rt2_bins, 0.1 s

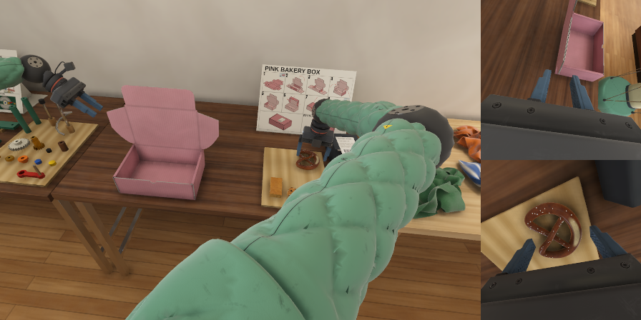R 943 -575 831, 0 0 -100, -17 -99 0, 97. L 881 235 1010, -2 -75 -66, -100 0 2, 35. Base. Camera 128 -333 1528, 73 4 -68, 9 -100 3

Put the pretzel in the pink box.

0 128 128 123 128 128 128 37 128 128 128 128 128 128 174 128 128 128
